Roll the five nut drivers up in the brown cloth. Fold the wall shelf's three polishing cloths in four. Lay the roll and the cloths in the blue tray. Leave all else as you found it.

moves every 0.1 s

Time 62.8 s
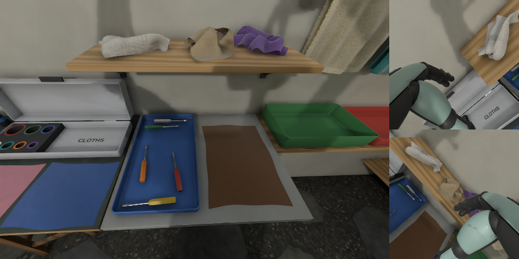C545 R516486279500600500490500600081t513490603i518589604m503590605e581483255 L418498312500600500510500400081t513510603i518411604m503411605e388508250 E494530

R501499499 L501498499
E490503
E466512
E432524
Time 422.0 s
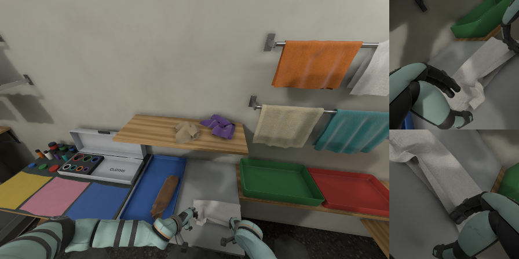C536 R539691308498598483509517598046t513510604i518568605m504569605e571636227 L495682317531595504458518411034t513484604i518437605m504437605e404615283 E509536

R500499493
R500499496
hold
hold
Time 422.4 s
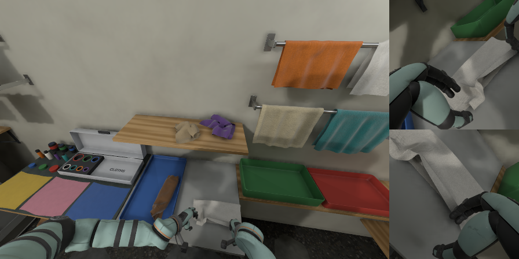C536 R539691307498598483509518598046t513510604i518568605m504569605e571636225 L495682317531595504458518411034t513484604i518437605m504437605e404615283 E509536

R500498499500498500500t500503500i500497500m500498500 L501498500500502501500t500499500i500501500m500501500
R500496499501495500500t500505500i500495500m500496500 L502498500500504502500
R501495499502492500500t500505500i500495500m500495500 L502499500500506503500
R501494500502490500500t500504500i500495500m500495500 L503499500501509503500i500501500e503489516
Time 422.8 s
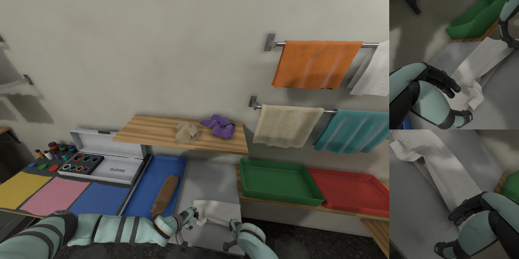C536 R540690307499599484500516599037t513514604i518564605m504565605e574635226 L496682317528596502451516415032t513483604i518438605m504438605e405614286 E509536

R501493500501488500500t500504500m500496500 L503499500501510504500
R501492500502486501500t500506499i500496499m500499500 L503499501500511504500
R501493499502486501500t500501500i500499500m500499500 L503498501500512504500
R502494499502486500500t500505500i500496500m500498500 L503498500501512505500
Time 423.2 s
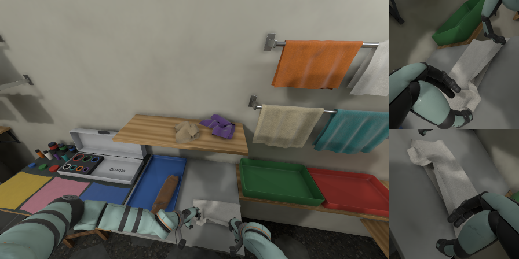C536 R540688307502599487480513597030t513518604i518560605m504562605e582633227 L497682317522598499435514425032t513483604i518439605m504438605e407608294 E509536

R502493500502486500500t501513497i500491498m500495499 L503499500501511505500
R501494500502486501500t500499500i500501500m500499500 L504499500500511504500
R502496500502487501500 L504499500500512504500
R502496500502487501500 L503499500500512504500
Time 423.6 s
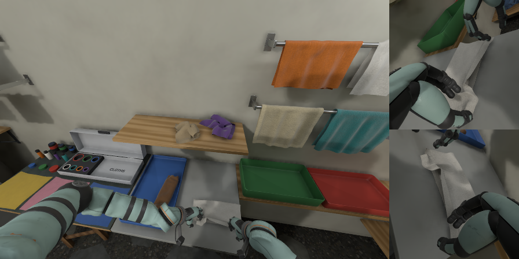C536 R541686307504599491460510591027t513520604i518559605m504560605e589630230 L498683318515599496422510438032t513483604i518439605m504438605e411602301 E509536

R502497500502486501500 L503499500500511504500
R502498500501486501500 L504499500501511504500
R502499500501486501500 L503500501501512504500
R502499501501486501500 L502500501501512503500
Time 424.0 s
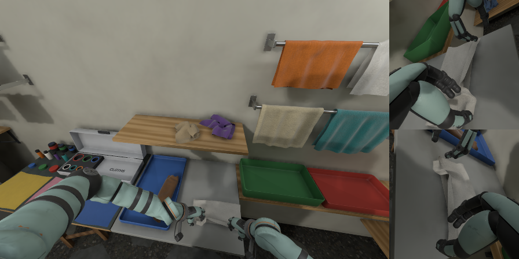C536 R542686308505600494441507580030t513518604i518560605m504561605e596625235 L500683318509600496412506453032t513483604i518439605m504438605e417596308 E509536

R502498502501486501500 L503499500501512502500
R502498501500486502500 L503500500501512502500
R502499501500486502500 L503500500501512502500
R502499502501486501500 L502500501501512501500
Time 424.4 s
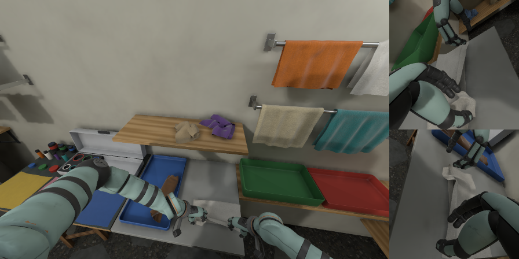C536 R543686309504600496424506565030t513518604i518560605m504561605e602620241 L501684319505600496405504470032t513483604i518439605m504438605e423590313 E509536

R502499503501486501500 L502500500501512501500
R503499503501487501500 L503500500502512501500
R503498503501487502500 L503500501502512502500
R503498503501486502500 L502501500501512502500
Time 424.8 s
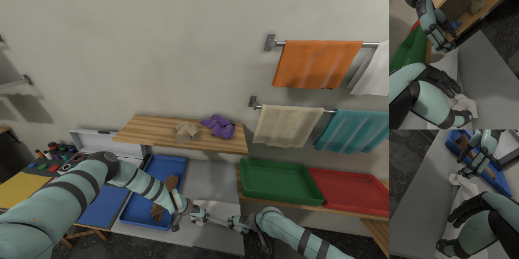C536 R544686310502600498414503551030t513518604i518561605m504561605e605615247 L502685319503600498401502486032t513483604i518439605m504438605e430586316 E509536

R503499503501486501500 L502501501501512501500
R503500503500486501500 L502501501501512501500
R502499504500487501500 L502501500501511501500
R502499503501489501500 L502501500502510501500
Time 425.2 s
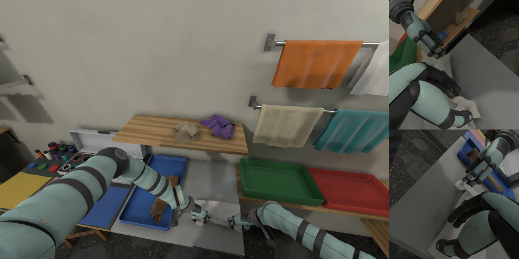C536 R545686313501600499404501529030t513518604i518561605m504561605e605613253 L503686320501600499400501506032t513483604i518439605m504438605e437583317 E509536

R502499502501491501500 L501500500501507501500
R501499501500494500500 L501500499501505501500
R500499500500497500500
L499498499500501500500
